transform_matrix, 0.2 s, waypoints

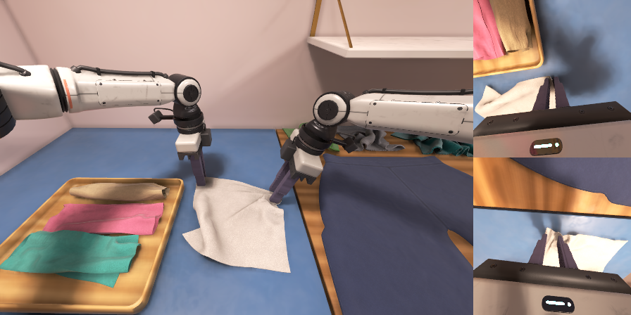R 536 -39 23, 4 31 -95, -100 -2 -5, 27. L 565 173 19, 1 -5 -100, 99 12 0, 12. Base. Head 8 36. Camera 157 12 407, 80 11 -59, 14 -99 0
right matrix: 0.033 -0.999 0.041 0.536 -0.949 -0.019 0.314 -0.039 -0.313 -0.050 -0.949 0.023; gripper: 0.027
left matrix: -0.118 0.993 0.005 0.565 0.992 0.118 -0.051 0.173 -0.051 -0.001 -0.999 0.019; gripper: 0.012
base: 0.000 0.000 0.000
head: 0.138 0.627

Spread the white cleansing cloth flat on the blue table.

right matrix: 0.034 -0.999 0.040 0.537 -0.949 -0.020 0.314 -0.040 -0.313 -0.049 -0.948 0.027
left matrix: -0.118 0.993 0.005 0.570 0.992 0.119 -0.050 0.173 -0.050 -0.001 -0.999 0.019
head: 0.137 0.627
